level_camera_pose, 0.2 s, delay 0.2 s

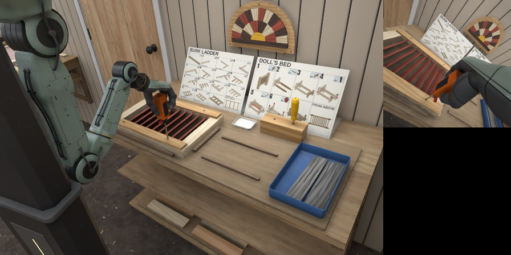R -196 594 1040, 7 100 2, 61 -6 79, 35, tips 18 30 148, 29 84 150, 5 86 150, -16 77 146. Camera 1642, -7 56 83, 99 12 0
R451648510507600502561494579035t500500500i500500500m500500500r500500500

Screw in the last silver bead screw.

R451650510507600501561495579020t505539485i498474492m500484495
